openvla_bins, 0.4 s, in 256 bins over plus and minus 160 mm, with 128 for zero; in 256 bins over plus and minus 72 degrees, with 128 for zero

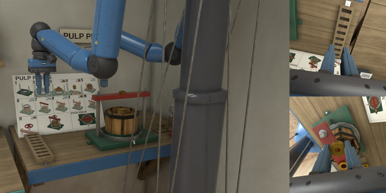R -182 -60 1354, -4 97 23, -21 -23 95, 32. L -399 -25 1190, -4 97 23, -84 9 -53, 18. Base. Camera 1270, 5 -97 -23

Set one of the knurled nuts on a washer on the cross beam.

115 136 103 129 123 127 0 128 128 128 128 128 128 48 128 128 128
